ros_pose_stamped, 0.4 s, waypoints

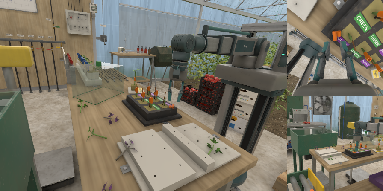R 678 79 946, 1 1 -100, 72 -69 0, 26. Camera 1099 543 1174, -46 -81 -35, -88 47 7
pose: {position: {x: 0.6780, y: 0.0791, z: 0.9465}, orientation: {x: -0.919, y: -0.393, z: -0.009, w: 0.004}}
gripper: {position: 0.0261}

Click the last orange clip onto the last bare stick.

pose: {position: {x: 0.6780, y: 0.0787, z: 0.9533}, orientation: {x: -0.905, y: -0.424, z: -0.016, w: 0.006}}
gripper: {position: 0.0298}
